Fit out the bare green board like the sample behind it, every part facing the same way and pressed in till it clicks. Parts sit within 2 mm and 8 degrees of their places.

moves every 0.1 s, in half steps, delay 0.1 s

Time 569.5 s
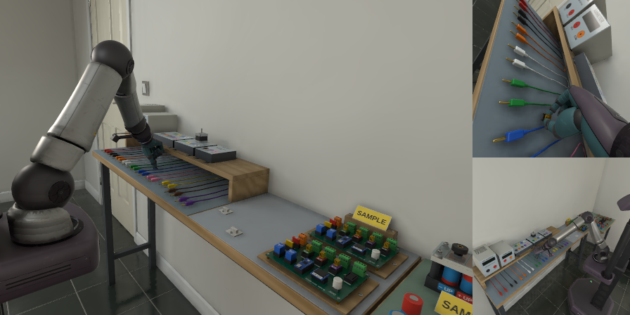C514 R418586550530595510489493599000t515535624i517555625m506544572r490541564l478539558e420488445

Rt502512496i502488495m500500497r500500497
Rm500500497r500500497l500500498
Rm500500497r500500497l500500498
hold
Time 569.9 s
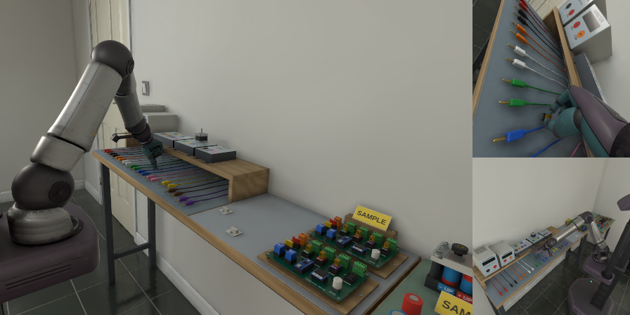C514 R418586550530595510489493599000t515536624i517555625m506544568r490540561l479540555e420488445

R499494494m500500497r500501497l500501498
R494478481
R488456461m500500497l500501498
R477438425
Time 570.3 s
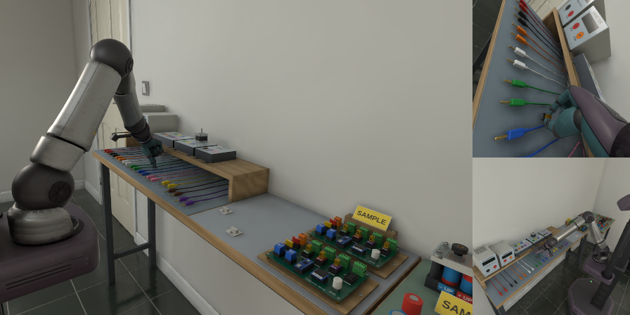C514 R417585548530595510489493599000t515536624i517555625m507544565r490541557l478541552e420487444

R474432393500502500500m500501498r500501499l500501499
R500442373502514502500
R537460369501528506500
R575480375501542508500
